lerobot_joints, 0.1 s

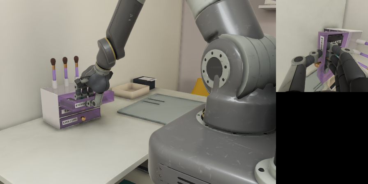R joints 29 36 12 112 -7 -2 -6, 699 -185 147, 58 -9 -81, 80 -8 59, 0, tips 0 -11 175, 30 11 179, 0 11 178, -30 11 179. Torso joints 777. Base. Camera -69 484 460, 58 -77 -26, -79 -61 1
{"j1.pos": 28.5, "j2.pos": 35.6, "j3.pos": 12.0, "j4.pos": 111.6, "j5.pos": -7.0, "j6.pos": -2.4, "j7.pos": -6.4, "grip.pos": 0, "thumb_x.pos": 0.0, "thumb_y.pos": -10.8, "thumb_z.pos": 174.7, "index_x.pos": 30.3, "index_y.pos": 10.9, "index_z.pos": 178.6, "middle_x.pos": 0.0, "middle_y.pos": 11.0, "middle_z.pos": 178.4, "ring_x.pos": -30.3, "ring_y.pos": 10.5, "ring_z.pos": 178.9, "t1.pos": 776.8, "forward.pos": 0.0, "left.pos": 0.0, "turn_left.pos": 0.0}

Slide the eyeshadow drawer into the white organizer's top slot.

{"j1.pos": 26.6, "j2.pos": 37.3, "j3.pos": 10.7, "j4.pos": 108.1, "j5.pos": -6.8, "j6.pos": -1.3, "j7.pos": -6.4, "grip.pos": 0, "thumb_x.pos": 0.0, "thumb_y.pos": 15.2, "thumb_z.pos": 160.6, "index_x.pos": 30.3, "index_y.pos": -8.2, "index_z.pos": 169.7, "middle_x.pos": 0.0, "middle_y.pos": -7.9, "middle_z.pos": 169.4, "ring_x.pos": -30.3, "ring_y.pos": -8.4, "ring_z.pos": 169.5, "t1.pos": 777.0, "forward.pos": 0.2, "left.pos": 0.0, "turn_left.pos": 0.0}
